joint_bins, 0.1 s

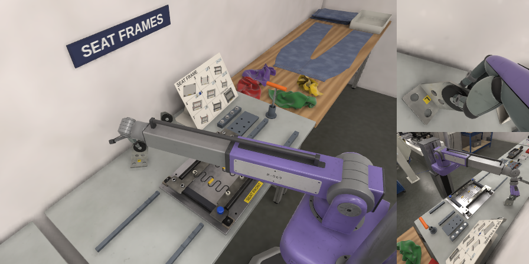R joints -13 87 301 -34 -68 52, 894 108 118, -8 -12 -99, 83 -56 0, 6, tips 16 38 121, 21 61 122, 4 57 123, -12 54 119, -28 56 107. Torso joints 716. Base. Camera 92 606 999, 47 -56 -68, -79 -61 -4

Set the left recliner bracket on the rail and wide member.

128 131 123 130 128 121 0 128 128 128 128 128 128 128 128 128 128 128 128 128 128 128 128 128 128 128
